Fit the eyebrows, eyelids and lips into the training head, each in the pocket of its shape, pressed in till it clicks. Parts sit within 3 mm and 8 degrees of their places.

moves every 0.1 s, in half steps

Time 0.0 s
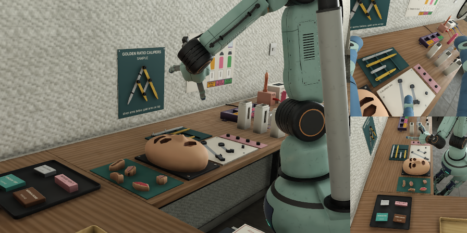C515 R518545560505533594599514490142t500418647i571541647m429541647e585476518

Rt500501500i499500500m501500500
R489510490496506508500t500512500i490494500m510494500
R474524474490514518500
R456532462481526534500t500511499i491495499m509495499
R445534452474540551500t500507499i491495499m509495499
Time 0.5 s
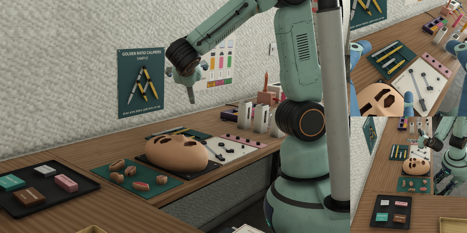C515 R512551553512544589591531473122t500431647i560534647m440534647e577477516

R443532449470552560500t500506500i490495500m510495500
R447530451472556559500t500505500i490494500m510494500
R448528453474560558500t500505500i489494500m511494500
R450526456476562554500t500507500i490494500m510494500
R450528456478566550500t500508500i490494500m510494500
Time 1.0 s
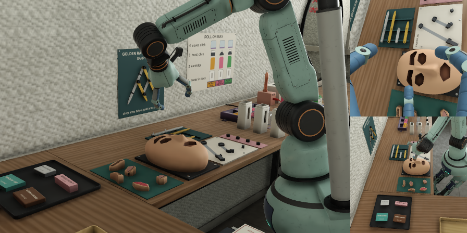C515 R497560539524573564535555424092t500441647i544526647m456526647e563481514

R451528458479570548500t500509500i490494500m510494500
R452528460482572545500t500509500i490494500m510494500
R455528460483574543500t500509500i490494500m510494500
R454530459482576538500t500509500i490494500m510494500
R455530460483578535500t500512500i490494500m510494500
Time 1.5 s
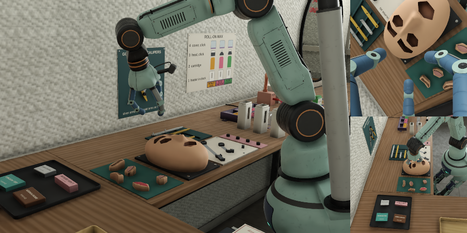C515 R484568527525591533456541420060t500455647i530517647m470517647e552486514

R455532460482578531500t500512500i491495500m509495500
R456534459481580529500t500512500i496497500m504497500
R455536460480582525500t500512500i496498500m504498500
R455540460481584522500t500504499i494496498m506496498
R456544459480582518500t500516494i477487489m523487489
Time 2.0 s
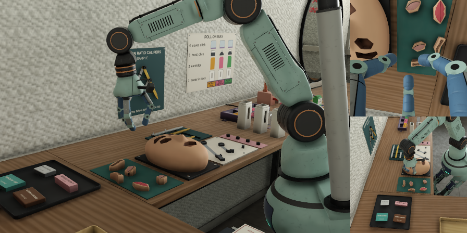C515 R471579515514599501404514474035t500471646i520512646m480512646e545490515

R455550458478584514500t500506498i493496497m507496497
R456560459481576510500t500517494i483491491m517491491
R460572461483564507500t500496504i512507506m488507506
R470568469487542506500
R483556482493518504500t500491504i514508506m486508506
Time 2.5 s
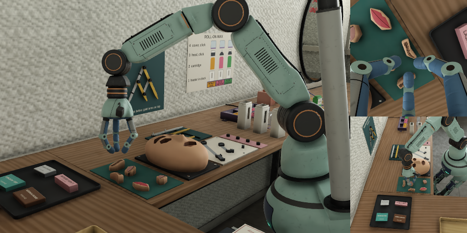C515 R460596505502598481404507528027t500477646i518510646m482510646e538495516

R496534493498504501500
R499514498
hold
hold
R501504502
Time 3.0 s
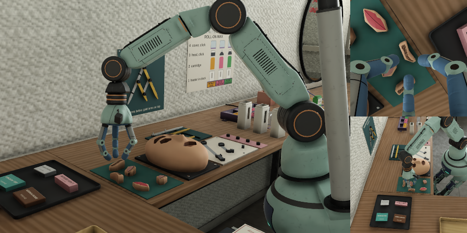C515 R460599504501598481405507529035t500475646i522513646m478513646e536497516

R504520499
R507538496
R507552496
R505554497
R505544497
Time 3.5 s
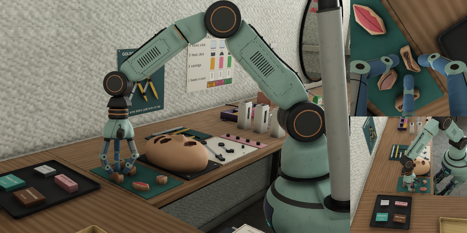C515 R461610504502598481405507529035t500475646i522513646m478513646e533499516

R502526499
R500512500
hold
hold
Rt500505500i495497500m505497500
Rt500511500i490494500m510494500
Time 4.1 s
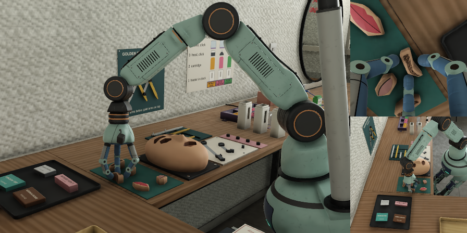C515 R461613503501598481404507529033t500475646i521512646m479512646e531501516

Rt500511500i490494500m510494500
Rt500500499i498499499m502499499
Rt500501498i493496495m505498496
Rt500503497i491495494m507497495
Ri492496496
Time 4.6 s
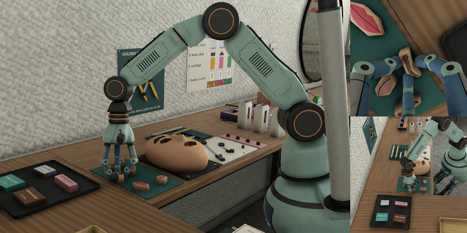C515 R461613503501598481404507529023t500481646i517509646m483509646e531501516

Rm506499497
hold
hold
R503478505
R510452515500494500500
